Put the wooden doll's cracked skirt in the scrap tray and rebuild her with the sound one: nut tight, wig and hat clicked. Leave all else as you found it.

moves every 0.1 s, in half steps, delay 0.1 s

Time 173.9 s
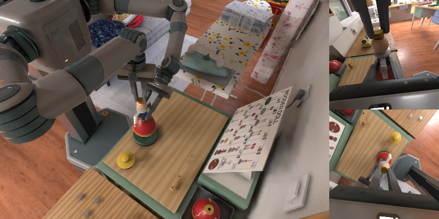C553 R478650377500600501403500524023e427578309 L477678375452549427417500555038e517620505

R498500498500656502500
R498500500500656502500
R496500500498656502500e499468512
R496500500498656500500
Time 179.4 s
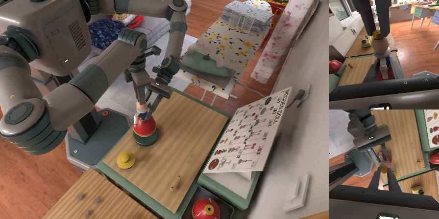C553 R478651377500600500545500411024e430589308 L477678375452549427417500555038e517620505

hold
hold
hold
R498498500500546500500
R498498500500594500500e498484502
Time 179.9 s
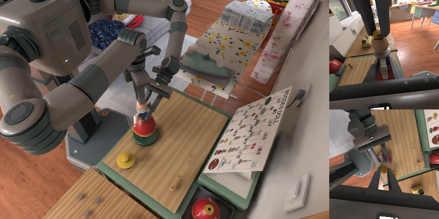C553 R478651377500600500545500411024e430589308 L477678375452549427417500555038e517620505

R498498500500634500500
R498498500500650500500
R498498500500654500500e496476502
R498498500500656500500
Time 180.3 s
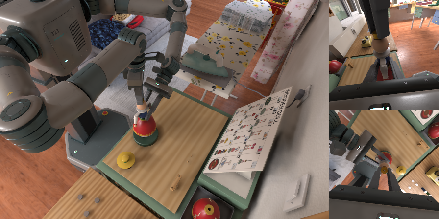C553 R478651377500600500489500401024e429587308 L477678375452549427417500555038e517620505

R498498500500656500500
R498498498500656500500e496474504
R498498498500656500500
R498498498500656500500
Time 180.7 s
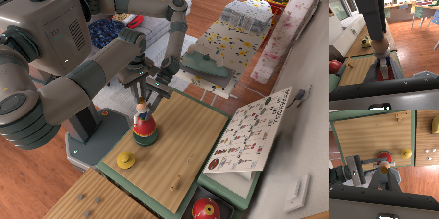C553 R478651378500600501418501443024e428583308 L477678375452549427417500555038e517620505

R496498498500656502500e496472506
R496498498500656502500
R496498498500656502500
R496498498500656502500e498470510
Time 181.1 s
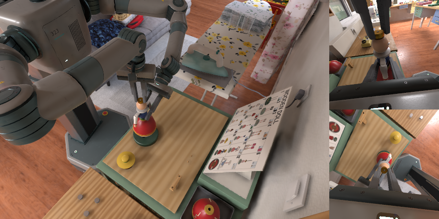C553 R478651377501600501403501524024e427578309 L477678375452549427417500555038e517620505

R496498498500656502500
R496498500500656502500
R496498500500656502500e497464512
R496498500498656502500
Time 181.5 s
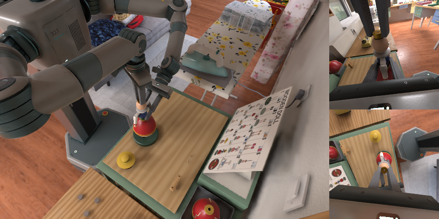C553 R478651377501600501445500583024e427574310 L477678375452549427417501555038e517620505

R496498500498656502500
R494498500498656502500
R496498500498656500500
R492498500500658500500e497464516
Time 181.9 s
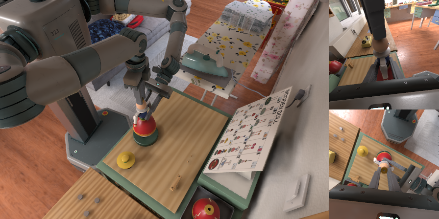C553 R479651377501600500536500593024e426568312 L477677375452549427417501555038e517620505

R490498500500660502500e497458520
R490498502500662502500e497456522
R492498502500660502500e497458522
R492498502500638502500e497464520
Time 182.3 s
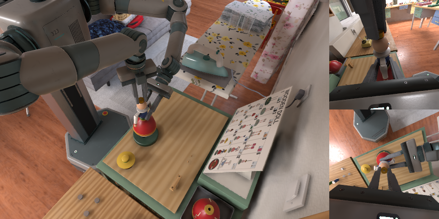C553 R479651377501600500595500532024e425561315 L477677375452548427417500555038e517620505

R492498502500610500510
R492498502500570500500
R496498500500538500500
hold
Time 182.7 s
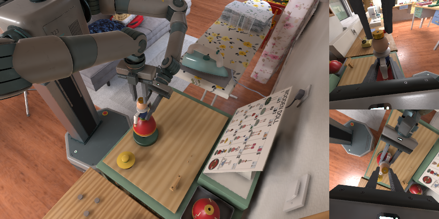C553 R478650377500600499594500467034e424556318 L477677375452549427417500555038e517620505

R500500500500496502500 L496508502
R498500500500452500500
R498500500500402500500
R498498500500364500500
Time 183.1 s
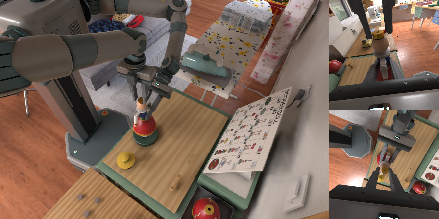C553 R478651377500600500593500463034e424556318 L477677375452549427417500555038e517620505

R498498500500346500500e509544480
R498498500500342500500
R498500500500342500500
R498500500500342500500
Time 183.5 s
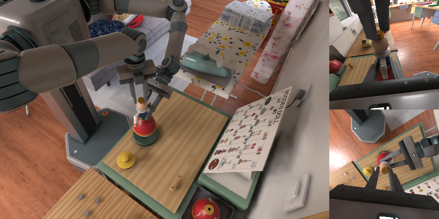C553 R478650377500600500595500531034e425562314 L477677375452549427417500555038e517620505

R500500500500342500500e507538488
R500498500500344500500
R500498500500344500500
R498498500500344500500
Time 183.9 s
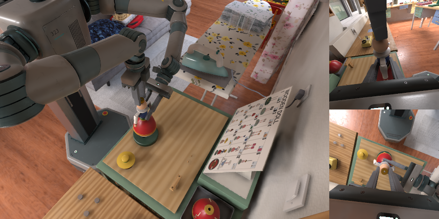C553 R478651377500600500528500596034e426568312 L477677375452549427417500555038e517620505

R498500500500344500500e506534490
R498500500500344500500
R498500502500344500500
R498500502500344500500
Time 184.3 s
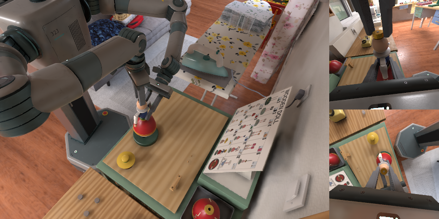C553 R478650377500600500446500584034e427574310 L477677375452549427417500555038e517620505

R498500502500344500500e508536494
R498498500500344500500
R498498500500344500500
R498498500500344500500e508524500
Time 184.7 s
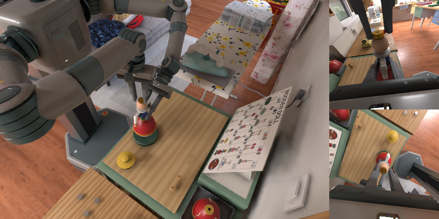C553 R478651377500600500401500515034e428579309 L477677375452549427417500555038e517620505

R498500500500344500500
R498500500498344500500
R498500500498344500500
R498498500500344500500e508528500
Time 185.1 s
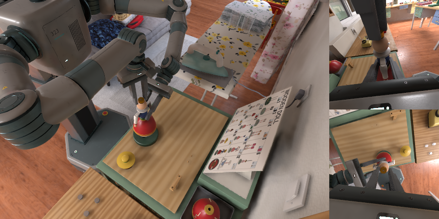C553 R478651377500600501417500444034e428583308 L477677375452549427417500555038e517620505

R498498500500346500500
R500498500500348500500
R498498500500368500500e506518502
R498500500498392500480
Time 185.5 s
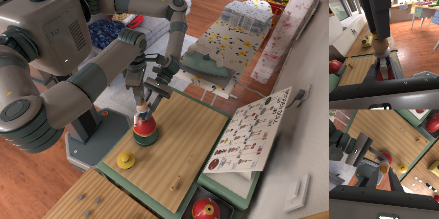C553 R478650377500600501498501400034e429587308 L477677375452549427417500555038e517620505

R498498500500430500500
hold
R498498502500486500500
hold
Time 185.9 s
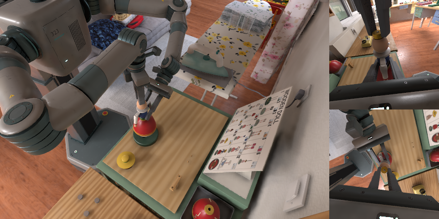C553 R478651377500600500544501410024e430589308 L477677375452549427417500555038e517620505

hold
hold
R498498502500548500500
R498498502500594500500
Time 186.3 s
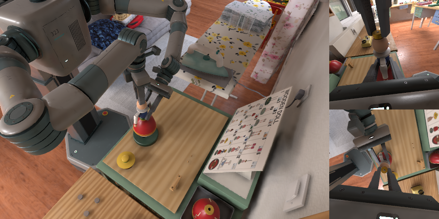C553 R478651377500600500545500411024e430589308 L477677375452549427417500555038e517620505

R498498502500634500500e498482502
R498498502500648500500
R498498500500654500500
R498498498500656500500e496476504
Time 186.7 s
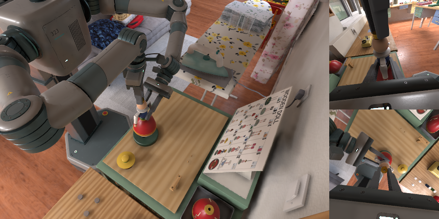C553 R478651378500600501479500402024e429587308 L477677375452549427417500555038e517620505

R498498498500656500500
R498500496500656500500
R498500496500656500500e496476504
R498498496500656500500
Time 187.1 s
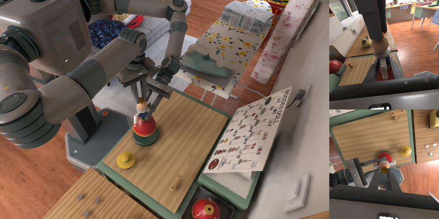C553 R478651378500600501413500451024e429583308 L477677375452549427417500555038e517620505

R496500494498658500500e496468506
R494500494498658500500
R494500494498656502500
R492500494500656502500e496472508
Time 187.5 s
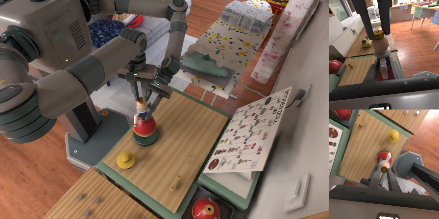C553 R479651378501600501403500524024e428579309 L477677375452548427417500555038e517620505

R492500494500656502500e494468508
R492500496500656502500e494464510
R490500496500656502500
R490500496500656502500
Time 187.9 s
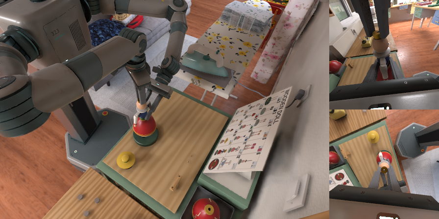C553 R479651378501600501463500593024e427573310 L477677375452549427417500555038e517620505

R490500498500656504500
R490500498500656504500e501468516
R490500500500656504500e501464518
R490500500500658502500e499462518
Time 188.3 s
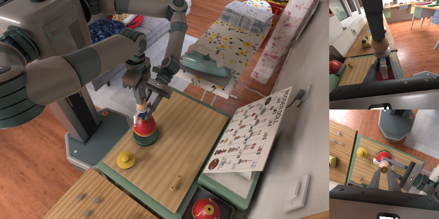C553 R479651377501600500536499593024e426568312 L477677375452549427417500555038e517620505

R490500502500660502500e499462518
R490500502500662502500e499462520
R490500502502660502500e499462522
R492500504502640502500
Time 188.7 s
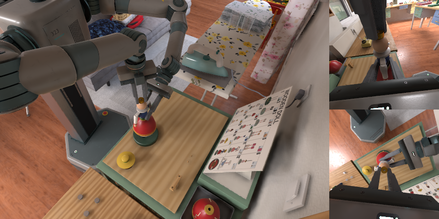C553 R479651377501600499595499532024e425562314 L477677375452549427417500555038e517620505

R492500504502612502510
R492498504502570502500
R496498502
R498498500500514500500
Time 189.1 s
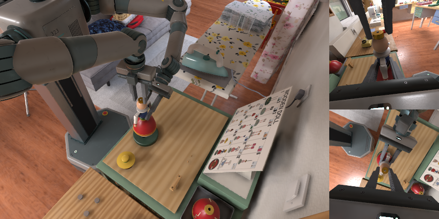C553 R478651377500600500593500464034e424557317 L477677375452549427417501555038e517620505

R500500500500496500500
R498500500500452500500
R498498500500402500500
R498498500500364500500
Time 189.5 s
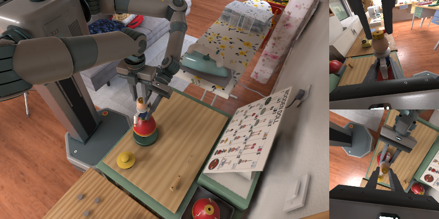C553 R478651377500600500594500467034e424557317 L477677375452549427417500555038e517620505

R498500500500346500500e509542484
R500500500500342500500
R498500500500342500500
R500498500500342500500
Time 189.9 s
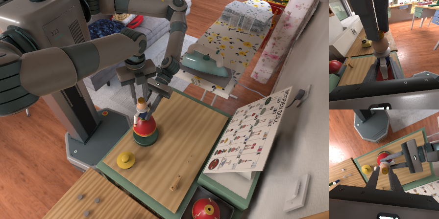C553 R478651377500600500586500551034e425563314 L477677375452549427417500555038e517620505

R498498500500344500500e507540486
R498498500500344500500
R498498500500344500500
R498500500500344500500e506534490
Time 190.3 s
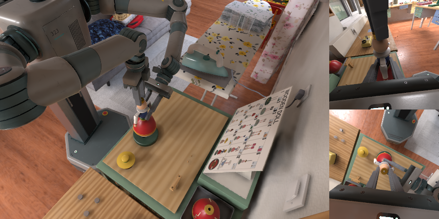C553 R478651377500600500518500598034e426569312 L477677375452549427417500555038e517620505

R498500500500344500500
R498500502500344500500
R500498502500344500500
R498500500500344500500e506530494
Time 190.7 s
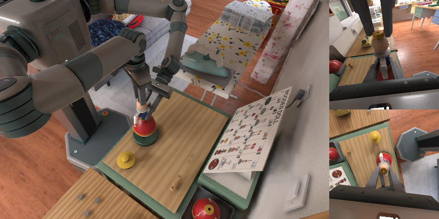C553 R478651377500600500437500578034e427574310 L477677375452549427417500555038e517620505

R498500500500344500500
R498500500500344500500
R498498500500344500500
R500498500500344500500e508530498
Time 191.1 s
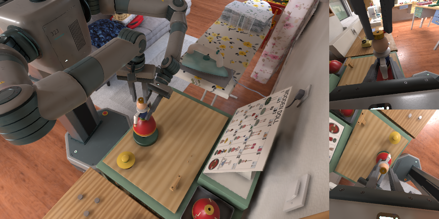C553 R478651377500600500400500504034e428579309 L477677375452549427417500555038e517620505

R498498500500344500500
R498500500500344500500
R498500500500344500500e508528500
R498500500498344500500
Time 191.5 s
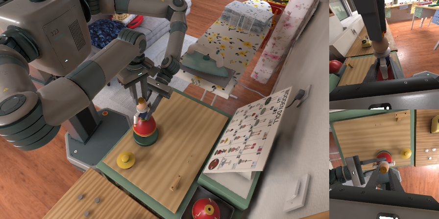C553 R478651377500600501431501428034e428584308 L477677375452549427417500555038e517620505

R498498500498346500500
R498498502498348500500e508522502
R498498502500368500500
R498500500500392500480
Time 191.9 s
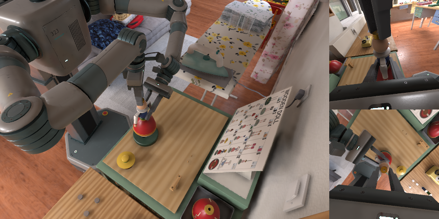C553 R478651377500600500508500400034e429588308 L477677375452549427417500555038e517620505

R498500500500430500500
hold
R498498502
hold
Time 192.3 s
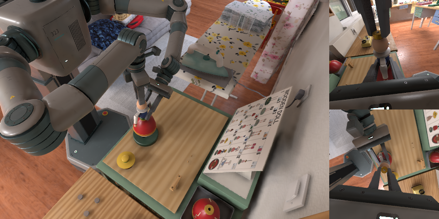C553 R478651377500600500544500410024e430590308 L477677375452549427417500555038e517620505

hold
hold
R498498502500546500500
R498498502500594500500e500484504
R498498502500634500500
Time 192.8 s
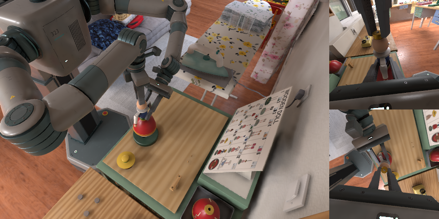C553 R478651377500600500536500407023e430590308 L477677375452549427417500555038e517620505

R498498500500650500500
R498498500500654500500e496476502
R498498498500656500500
R498498498500656500500
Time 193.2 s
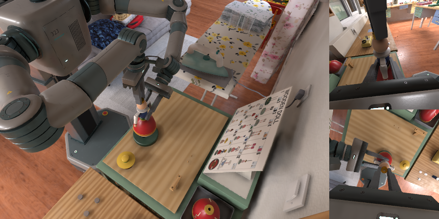C553 R478651378500600500458500409023e429586308 L477677375452549427417500555038e517620505

R498500498500656500500e496474504
R498500496500656500500
R498498496500656500500
R496500494500656500500
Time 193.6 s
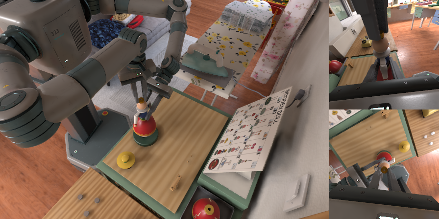C553 R478651378500600501404500471023e429582309 L477677375452549427417500555038e517620505

R494500494500656500500e494472504
R494500494500656500500
R492500494498656502500
R492500494498656502500e496470508
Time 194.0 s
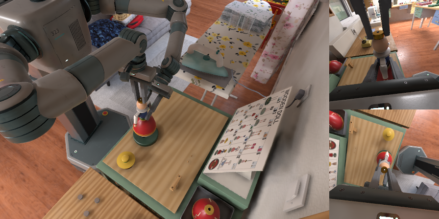C553 R479651378501600501410500543023e428578309 L477677375452549427417500555038e517620505

R492500496498658502500e496468510
R490500496500658502500e497466512
R490500496500656502500e497466512
R490500498500656502500
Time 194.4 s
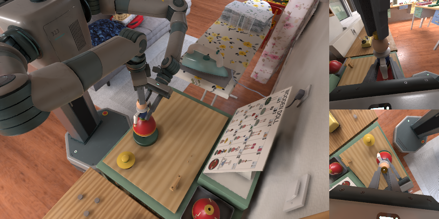C553 R479651377502600500484500599023e427573310 L477677375452549427417500555038e517620505

R490500498500656504500
R490500500500656504500
R490500500502656504500e499466516
R490500502502656502500
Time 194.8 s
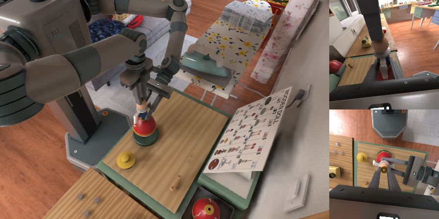C553 R479651377501600499564500577023e426567312 L477677375452549427417500555038e517620505

R490500502502658502500
R490500504502658502500
R492500504502640502500
R492500504502614502510e499470518
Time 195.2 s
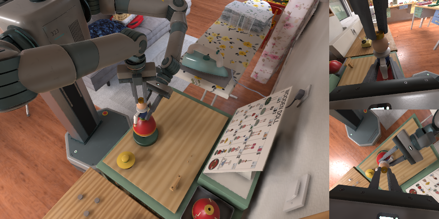C553 R479651377500600499600500502023e425561315 L477677375452549427417500555038e517620505

R492500504500574500500e501480514
R496498502500534500500e500490508
R498498500500470500500
R500498500500412500500
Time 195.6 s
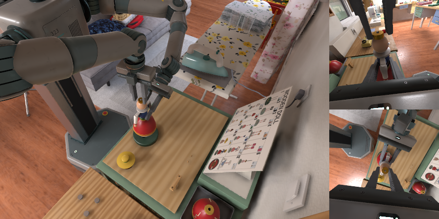C553 R478651377500600500593500463033e424557317 L477677375452549427417501555038e517620505

R500498498500368500500
R500500500500346500500
R500500500500342500500e509544482
R498500500500342500500
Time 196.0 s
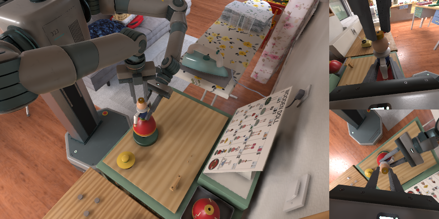C553 R478651377500600500595500530033e425562315 L477677375452549427417500555038e517620505

R498498500500342500500
R498498500500344500500e507538488
R498500500500344500500
R500500500500344500500
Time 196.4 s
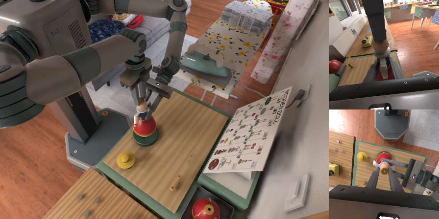C553 R478651377500600500549500587033e426568312 L477677375452549427417500555038e517620505

R498500500500344500500e508536492
R498498502500344500500
R498498500500344500500
R498498500500344500500e506534492
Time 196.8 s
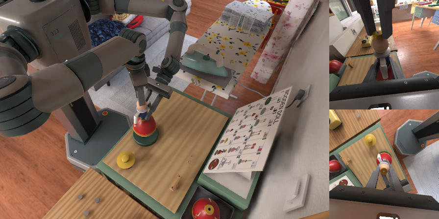C553 R478651377500600500457500590033e427573310 L477677375452549427417500555038e517620505

R498500500500344500500
R498500500500344500500
R498500502500344500500e508528498
R500498500500344500500
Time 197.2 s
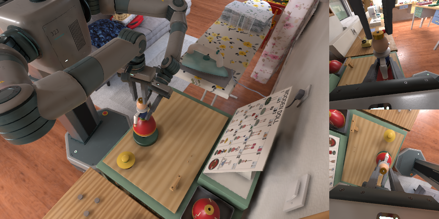C553 R478651377500600500404500527033e428579309 L477677375452549427417500555038e517620505

R498498500500344500500
R498498500500344500500
R498500500500344500500e508526500
R498500500500344500500
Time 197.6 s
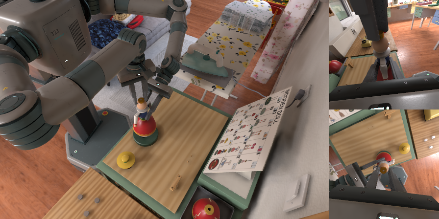C553 R478651377500600501411500455033e428583308 L477677375452549427417500555038e517620505

R498500500498344500500
R498498500498344500500
R498498502498348500500e508522502
R498498502500366500500
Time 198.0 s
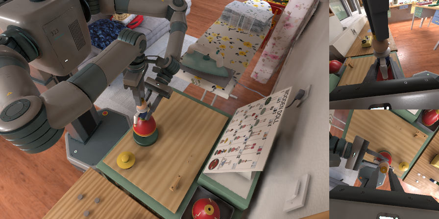C553 R478651377500600500475500403033e429587308 L477677375452549427417500555038e517620505

R498500502500390500481
R500498500500426500500
hold
hold
